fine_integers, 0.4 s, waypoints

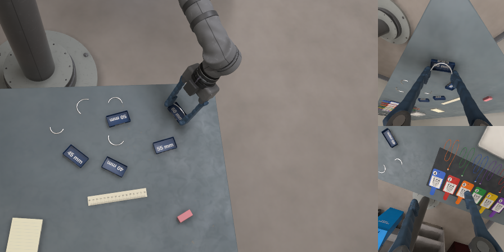R 420 -341 206, 0 0 -100, 2 -100 0, 124. L 719 169 33, 1 -41 -91, 100 2 0, 55. Camera 982 -226 1110, -18 34 -92, 60 78 17
42010,-34098,20647,31403,352,-49,12400,71876,16927,3324,19714,20014,-4223,5537

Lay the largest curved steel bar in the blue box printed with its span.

42009,-34098,20651,31407,354,-47,12400,71913,16899,3037,19748,20080,-4154,5164
